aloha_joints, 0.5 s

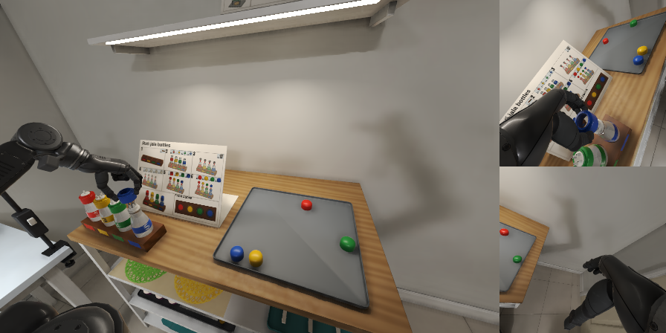R joints 123 35 -60 97 83 -115 58, 446 -157 409, 0 0 -100, 100 0 0, 96, tips 15 -12 123, 21 106 124, 4 106 125, -13 107 122, -28 104 102. L joints 91 123 -66 88 119 -82 -43, 206 649 202, 1 -1 -100, -98 20 -1, 37, tips 15 -20 124, 24 -72 125, 7 -73 125, -10 -42 56, -22 -42 51. Torso joints 219. Base. Camera 120 61 512, 65 58 -49, 63 -77 -7
[1.580, 2.150, -1.155, 1.537, 2.075, -1.427, -0.751, 0.39, 0.015, -0.020, 0.124, 0.024, -0.072, 0.125, 0.007, -0.073, 0.125, -0.010, -0.042, 0.056, -0.022, -0.042, 0.051, 2.140, 0.613, -1.040, 1.694, 1.455, -2.003, 1.015, 1.00, 0.015, -0.012, 0.123, 0.021, 0.106, 0.124, 0.004, 0.106, 0.125, -0.013, 0.107, 0.122, -0.028, 0.104, 0.102, 0.219, 0.000, 0.000, 0.000]

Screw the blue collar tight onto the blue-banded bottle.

[1.587, 2.159, -1.179, 1.551, 2.072, -1.410, -0.758, 0.23, 0.018, -0.053, 0.114, 0.022, -0.054, 0.121, 0.006, -0.056, 0.119, -0.010, -0.042, 0.056, -0.021, -0.042, 0.051, 2.140, 0.613, -1.040, 1.694, 1.455, -2.003, 1.015, 1.00, 0.015, -0.012, 0.123, 0.021, 0.106, 0.124, 0.004, 0.106, 0.125, -0.013, 0.107, 0.122, -0.028, 0.104, 0.102, 0.219, 0.000, 0.000, 0.000]
